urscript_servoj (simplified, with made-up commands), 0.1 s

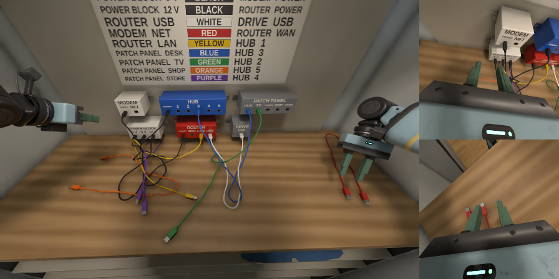R joints 110 53 -91 57 111 -115 -145, 480 -450 82, -52 28 -81, 46 89 1, 34. L joints 137 74 -105 113 67 -53 43, 590 381 223, 77 -8 -64, -9 -100 1, 34. Torso joints 428. Base. Head 0 40. Camera 188 0 477, 76 0 -64, 0 -100 0
right: servoj([1.9280, 0.9270, -1.5887, 0.9984, 1.9325, -2.0142, -2.5281])
right: rq_move(176)
left: servoj([2.3952, 1.2884, -1.8394, 1.9660, 1.1678, -0.9167, 0.7519])
left: rq_move(176)
set_torso([0.428])
set_base([0.000, 0.000, 0.0000])
set_head([-0.0004, 0.7009])

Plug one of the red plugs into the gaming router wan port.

right: servoj([1.9422, 0.9073, -1.6888, 0.9409, 1.9134, -2.0074, -2.6932])
left: servoj([2.3916, 1.2878, -1.8418, 1.9657, 1.1652, -0.9139, 0.7538])
left: rq_move(175)
set_torso([0.429])
set_base([0.000, 0.000, -0.0001])
